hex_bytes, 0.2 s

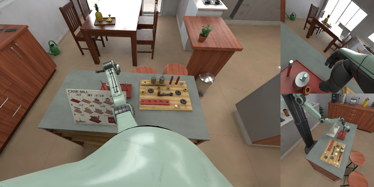R -220 753 685, 0 100 0, 1 0 100, 59, tips 20 17 149, 30 95 150, 8 95 150, -14 49 80. Base. Head 11 56. Camera 910, 0 83 56, 100 0 0

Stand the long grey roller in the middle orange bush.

60492277180680584A7BF800800800800800800800800800800800800800800800800800
